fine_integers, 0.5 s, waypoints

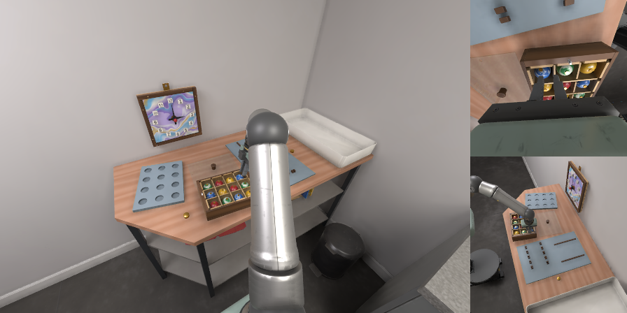R 566 -235 93, -1 27 -96, -99 10 4, 19. Camera 9 109 704, 69 -37 -62, -47 -88 0
56593,-23502,9280,-19682,21950,3143,1870

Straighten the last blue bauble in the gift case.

58038,-24322,8525,-18473,20682,4943,1870
